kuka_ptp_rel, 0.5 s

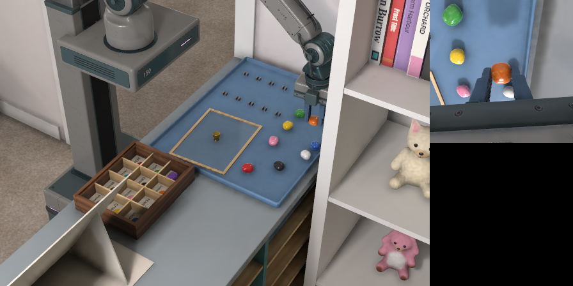R joints -5 53 -11 72 11 55 76, 697 -12 77, 1 1 -100, 99 10 2, 27. Torso joints 494. Base. Camera 1302 -1418 1291, -42 63 -65, 84 55 0

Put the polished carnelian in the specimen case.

PTP_REL {A1 10.05, A2 -7.03, A3 0.91, A4 11.37, A5 -1.23, A6 -4.20, A7 -9.15}
GRIP(24.2)
SET_torso({t1 -1.1})
